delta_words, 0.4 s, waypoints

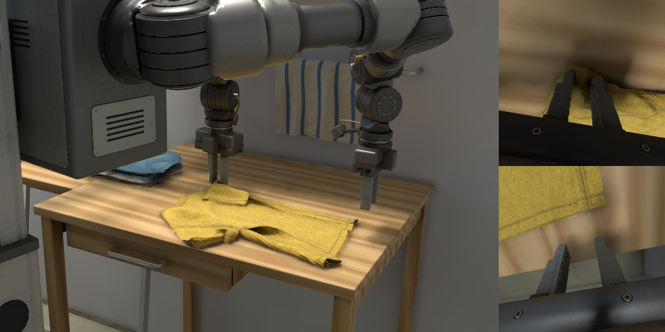R 258 453 1194, 0 100 0, 47 0 88, 31. L -61 490 1416, 0 100 0, 83 0 -56, 22. Base. Camera 524, 1 31 95, 100 -3 0

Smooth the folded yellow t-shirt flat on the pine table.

R right 0 tipaway 0 L up 27 near 2 ccw 6 open 11 B500500500
